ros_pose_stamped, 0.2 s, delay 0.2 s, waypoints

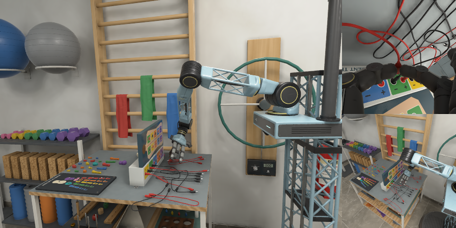R 686 -149 886, 34 51 -79, -39 84 37, 3, tips 0 -16 159, 30 96 176, 0 11 161, -30 96 176. Camera 542 1211 1394, 10 -98 -15, -99 -10 -4
pose: {position: {x: 0.6856, y: -0.1492, z: 0.8862}, orientation: {x: -0.152, y: 0.934, z: 0.236, w: 0.221}}
gripper: {position: 0.0035}
thumb: {thumb_x: 0.0000, thumb_y: -0.0156, thumb_z: 0.1587}
index: {index_x: 0.0303, index_y: 0.0960, index_z: 0.1757}
middle: {middle_x: 0.0000, middle_y: 0.0112, middle_z: 0.1614}
ring: {ring_x: -0.0303, ring_y: 0.0956, ring_z: 0.1757}

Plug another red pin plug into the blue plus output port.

pose: {position: {x: 0.7361, y: -0.1340, z: 0.8637}, orientation: {x: 0.041, y: 0.940, z: 0.208, w: 0.269}}
gripper: {position: 0.0000}
thumb: {thumb_x: 0.0000, thumb_y: 0.0024, thumb_z: 0.1458}
index: {index_x: 0.0303, index_y: 0.0953, index_z: 0.1763}
middle: {middle_x: 0.0000, middle_y: -0.0165, middle_z: 0.1420}
ring: {ring_x: -0.0303, ring_y: 0.0946, ring_z: 0.1766}
